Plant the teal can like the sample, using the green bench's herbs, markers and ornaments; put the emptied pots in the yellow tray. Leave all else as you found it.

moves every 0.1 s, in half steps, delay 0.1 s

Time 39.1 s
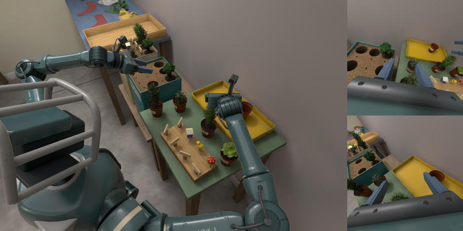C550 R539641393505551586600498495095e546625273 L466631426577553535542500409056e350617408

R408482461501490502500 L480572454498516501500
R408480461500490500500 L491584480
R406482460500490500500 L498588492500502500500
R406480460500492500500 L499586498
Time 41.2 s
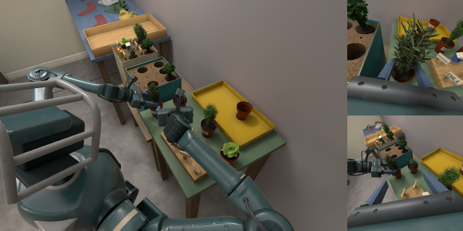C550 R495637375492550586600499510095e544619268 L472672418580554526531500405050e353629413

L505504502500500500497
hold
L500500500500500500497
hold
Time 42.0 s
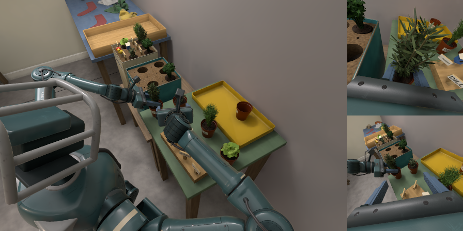C550 R495637375492550586599499510095e544619268 L474673418580554526531500405038e356629415

L500500500500500500497
hold
L500500500500500500497
hold
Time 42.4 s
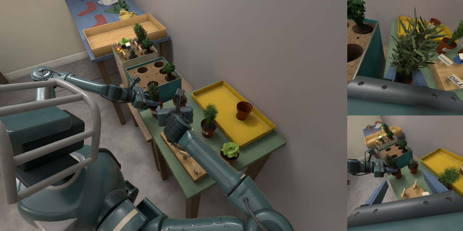C550 R495637375492550586599499510095e544619268 L474673418580554526531500405032e356629415

L500500500500500500497
hold
L500500500500500500497
hold
L500500500500500500497
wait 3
R500502500498500501500 L501478497500502500500
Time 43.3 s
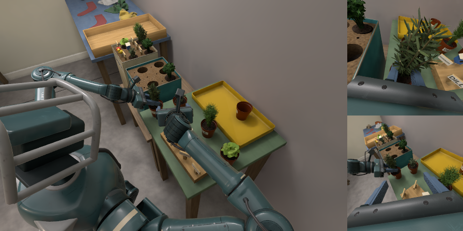C550 R495637375492550586599499510095e544619268 L474673418580554526531500405028e356629415

L503454494500504500500
L517436482502514499500e505462493
L529432466500524500500
L535438456500530500500
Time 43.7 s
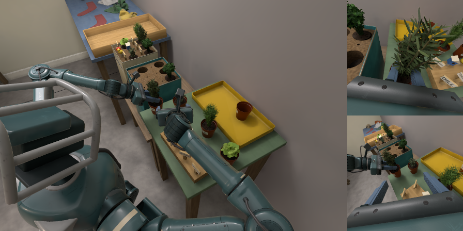C550 R495638375491550586599500510095e544619269 L475665416581554522526500403028e356625414

L540446451500532500500
L540452451499534498500
L540452451501536497500
L540454451502534499500
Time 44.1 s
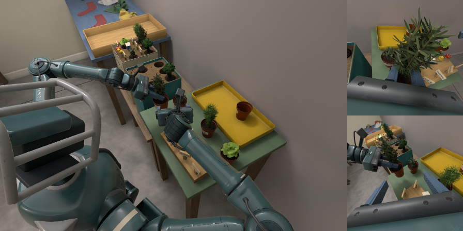C550 R495638375491550586599500510095e544619269 L483652406584554501502500400028e362617413

L539452450500534500500
L537452451500534500500
L533454452499534498500
L529460457499530498500
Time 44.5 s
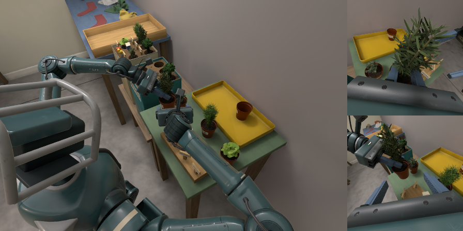C550 R495638375491550586600500510095e544619269 L492642395581554480476500403028e372617415

L523468467500522500500
L513482482500512500500
hold
hold
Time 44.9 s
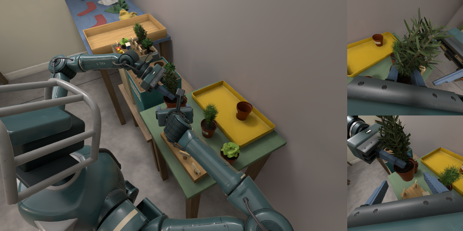C550 R495638375491550586599500510095e544619269 L497635387577554466459500409028e381618417

hold
hold
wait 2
R501508518500500500487
R501514536
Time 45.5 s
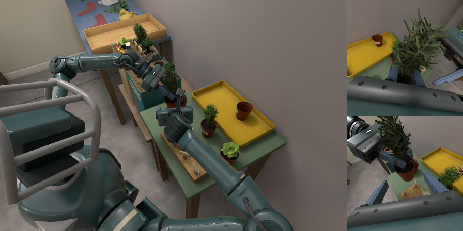C550 R495638375491550586599500510095e544619269 L497635387577554465459500409028e381618417

R500520546
R498522547
R495524546
R494524544
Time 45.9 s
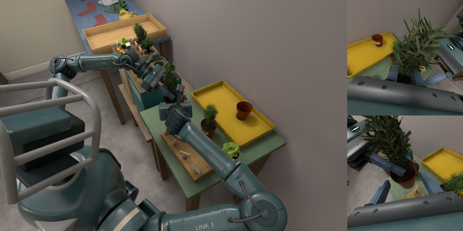C550 R495643386491550586599500510082e544620277 L497635387577554466459500409028e381618417

R496522539
R497518531e495500528
R498510517
L500500500
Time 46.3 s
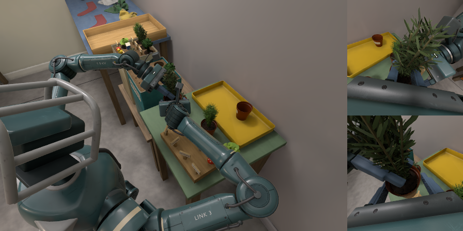C550 R494647393491550586599500510082e543621286 L497635387577554465459500409028e381618417

R502500499
hold
R500500500
hold
R500500500500500500481
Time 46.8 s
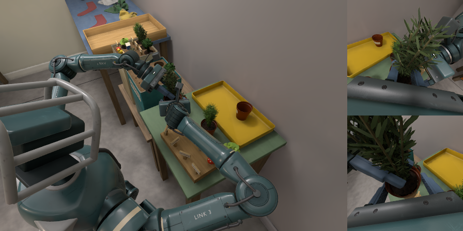C550 R494647394491550586599500510082e543621286 L497635387577554465459500409028e381618417

hold
hold
hold
hold
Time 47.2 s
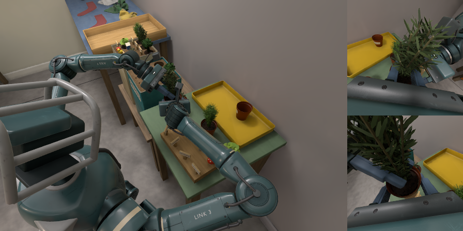C550 R494647394491550586599500510067e543621286 L497635387577554465459500409028e381618417

hold
R500500500500500500496
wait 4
R500500500500500500504
hold
R500502500
R500506500
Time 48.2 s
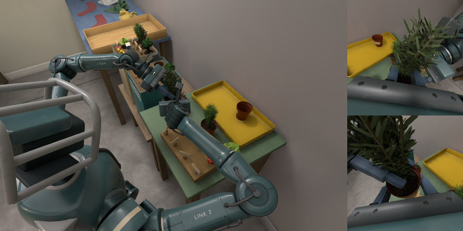C550 R494647394491550586599500510066e543621286 L497635387577554466459500409028e381618417

R500510500
R502514499
R500510500
R500510500
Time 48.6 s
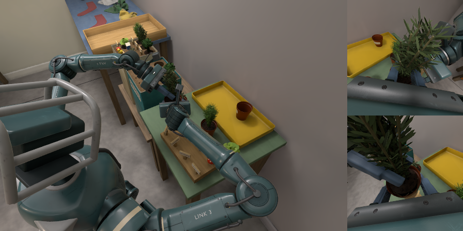C550 R494649394491550586599500510066e543622286 L497635387577554465459500409028e381618417

R500508500
R500504500
hold
hold
R500514500 L500486500
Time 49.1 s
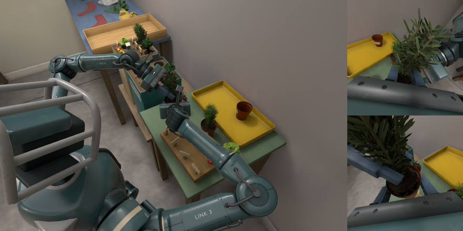C550 R494651394491550586599500510066e544623287 L497635387577554465459500409028e381618417

R500528500 L500472500
R500534500 L500466500
R500532500 L500466500
R498518501 L500468500e503482494
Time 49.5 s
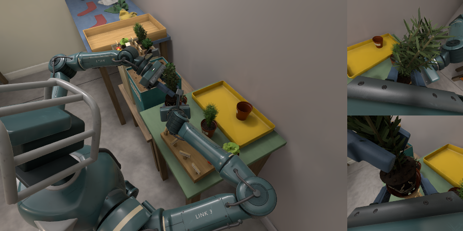C550 R494656394491550586599500510066e544626287 L497630387577554466459500409028e381616416

L501470502
L500480500
hold
hold
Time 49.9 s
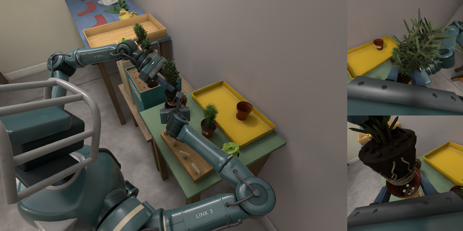C550 R494658394491550586599500510066e544628288 L497624387577554465459500409028e382613415

hold
L494500523
L491498550
R500500500 L486498576500498500500
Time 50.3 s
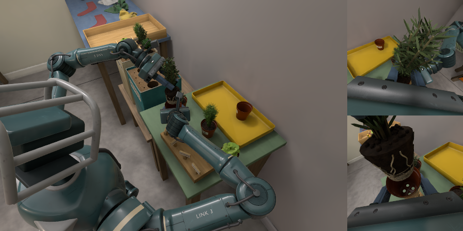C550 R494658394491550586599500510066e544628288 L496624391577554466459500409028e381614415

R502496499 L484498588500494500500
R500476500 L483496600500488500500
R500452500e493466495 L484494604500484500500
R499428498e489452492 L483494603500478500500
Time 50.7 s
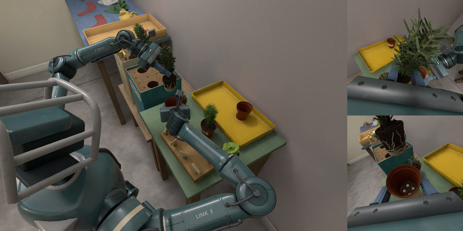C550 R494654394491550586599500510066e544627287 L493623412579554470465500406028e379618417

R501410497e488450491 L482496605500472500500
R512402498e490456485 L483494607500472500500
R529408498500498500500e493466479 L483494607500472500500
R558440498 L484494604500472500500
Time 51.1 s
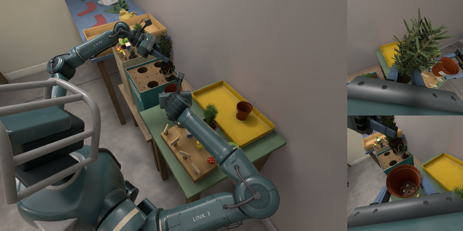C550 R496634393491550586599500510066e542616285 L490622435583554486484499401028e378619417

R585470497501496502500 L484494604500470500500
R601490498501494502500 L483496607500470500500
R605500496 L480494606500472500500
R600500496500496500500 L481496604500472500500
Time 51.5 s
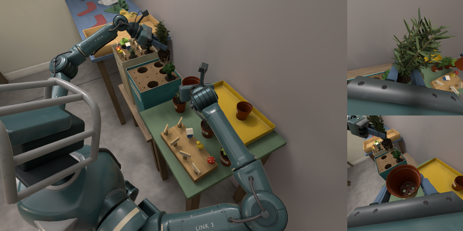C550 R515629392488550586599501513066e544619278 L486621459584554505506499400028e381618417

R603500497500496500500 L481500604500472500500
R601502498500496500500 L484518593500474500500
R603502497500496500500 L486540580500478500500
R601500498502496499500 L490562549500486500500
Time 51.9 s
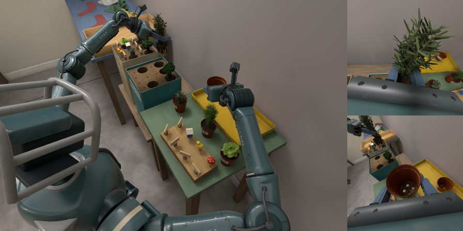C550 R538629391485551585599501516066e546626274 L483623481582554521526499403028e389618417

R601500498502496499500e499510512 L495576521e478528510
R598500497500496500500 L498580505502498499500
R600500496500496500500 L500578500
R603506497 L499568498
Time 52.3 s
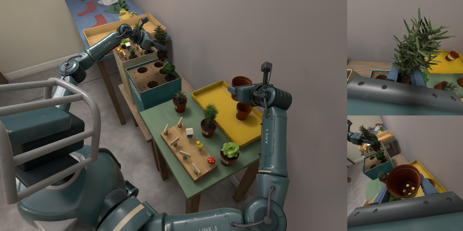C550 R561630390482551584598502520066e546629277 L482640485581553525530499405028e387624418

R598512497501498497500 L499552498
R580534497501498497500 L499528498
R561560499
R534576500500500500500
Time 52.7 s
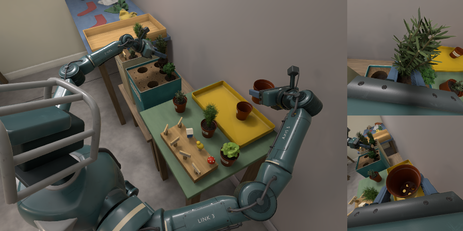C550 R580636389480551584598501522066e545630287 L482649485581553525530499405028e384630420

R513582500
R504584498
R500584500
R500582500
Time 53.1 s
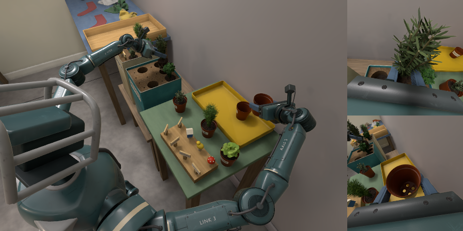C550 R582654388480551584598501522066e546639286 L482649485581554525530499405028e384630420

R500582500
R500570500
R500554500
R500530500
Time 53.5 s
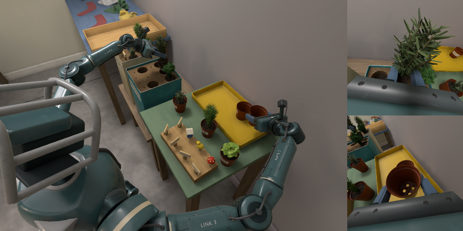C550 R582671388480551584597501522066e546648284 L482649485581554525530499405028e384630420

hold
hold
R501512502 L503506501
R501524502501500502500 L506512499
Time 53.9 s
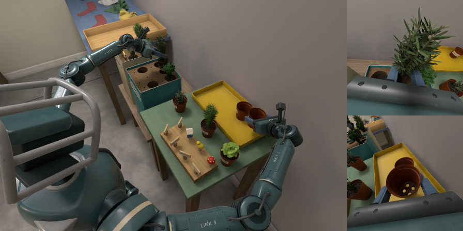C550 R582673388480551583597501522066e546649284 L482649485581553525530499405028e384630420

R501528502 L506516499
R500526500 L502514499
R498522501 L498514501
R500522500 L498514501
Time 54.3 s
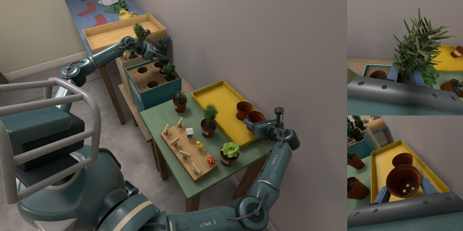C550 R582679388480551584597502522066e546652285 L483653485581554525530499405028e384631420

R500522500 L500508500
R500522500
R500514500
hold
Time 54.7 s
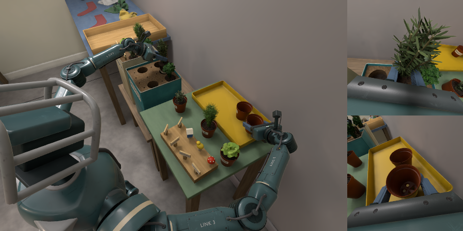C550 R582684389480551584597502522066e545655285 L483654485581553525530499405028e384632420

hold
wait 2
L500512500
L500528500
L500536500
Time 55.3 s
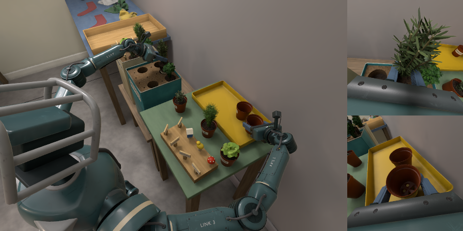C550 R582684389480551584597502522066e545655285 L483656485581554525530499405028e384633420

L499534498
L499532498
L500528500
L500516500
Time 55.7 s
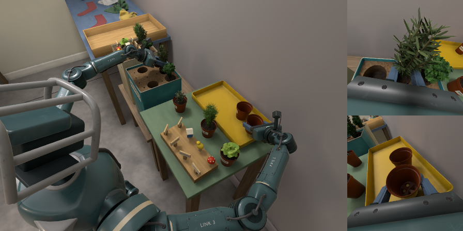C550 R582684389480551584597502522066e545655285 L483664485581553525530499405028e383636420

hold
hold
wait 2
R500500500500500500516 L500500500500500500516
hold
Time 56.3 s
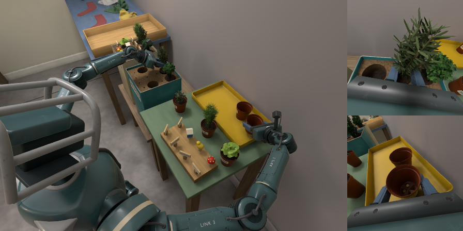C550 R582684389480551584597502522066e545655285 L483665485581553525530499405028e383637420

hold
hold
hold
hold
hold
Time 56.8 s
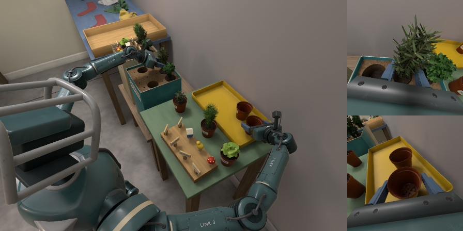C550 R582684389480551584597502522082e545655285 L483665485581553525530499405044e383637420

hold
R499476498500500500513 L496476497500500500516
R500448496 L492450498
R500424491 L486424496
R497410490e507454487 L484408495
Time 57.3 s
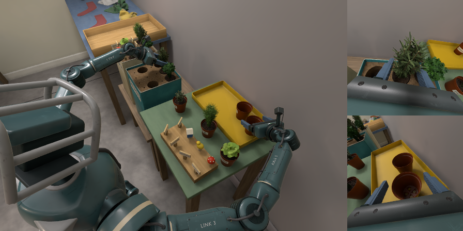C550 R582676388480551584597502522095e546652285 L482658485581553525530499405060e382635420

R483408484e508450468 L483402493
R463414477500502500500e510460451 L484400495e501452490
R439436471500504500500 L485398494
R420454466500506500500 L485398492
